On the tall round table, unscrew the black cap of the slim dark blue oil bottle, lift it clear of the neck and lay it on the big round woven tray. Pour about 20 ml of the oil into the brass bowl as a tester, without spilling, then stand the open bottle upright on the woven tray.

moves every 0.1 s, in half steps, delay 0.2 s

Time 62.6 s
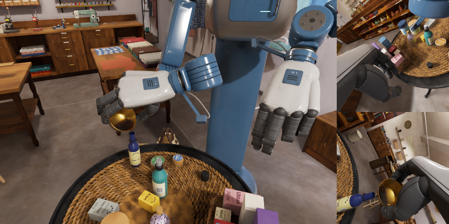C532 R463586384444573538419460458072t521516677i533609678m509610678r486561579l469559572e497592477 L560588358500600500553500585032t521460677i534407678m509407677r486443594l470445584e679479374

hold
hold
hold
hold
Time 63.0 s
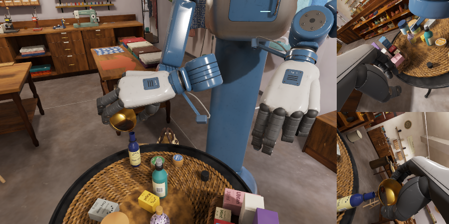C532 R463587385444574538419460458072t521516677i533609678m509610678r486561579l469559572e497592477 L560588358500600500553500585032t521460677i534407678m509407677r486443594l470445584e679479374

hold
hold
hold
hold
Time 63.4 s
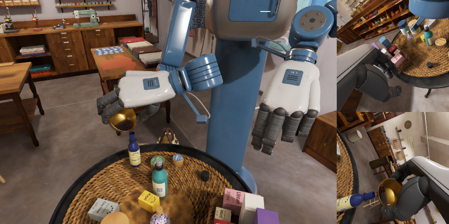C532 R463587385444574538419460458072t521516677i533609678m509610678r486561579l469559572e497592477 L560588358500600500553500585032t521460677i534407678m509407677r486443594l470445584e679479374

hold
hold
hold
hold
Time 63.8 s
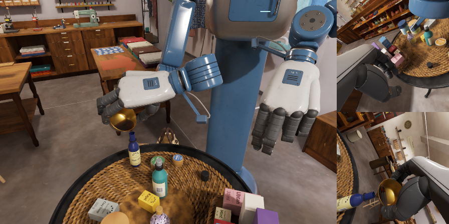C532 R463587385444574538419460458072t521516677i533609678m509610678r486561579l469559572e497592477 L560588358500600500553500585032t521460677i534407678m509407677r486443594l470445584e679479374

hold
hold
hold
hold
